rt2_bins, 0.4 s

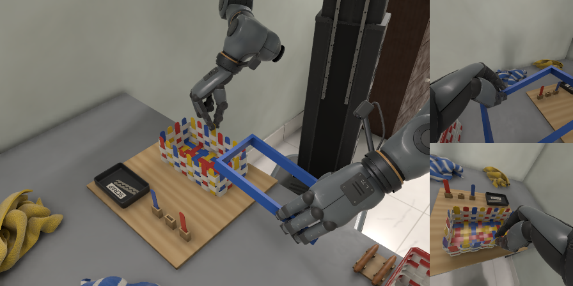R 497 -189 106, 15 17 -97, 61 -79 -5, 0, tips 16 38 123, 24 49 124, 6 45 63, -14 42 57. L 745 88 180, 2 -59 -81, -95 25 -21, 1, tips 17 -42 123, 25 -60 124, 6 -58 124, -13 -57 121. Camera 1142 182 657, -67 -38 -64, -46 89 -4

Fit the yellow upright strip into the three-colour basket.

0 130 127 120 132 138 137 255 128 128 128 128 128 128 128 128 128 128 128 128 128 128 128 128 128 128 255 128 128 128 128 128 128 128 128 128 128 128 128
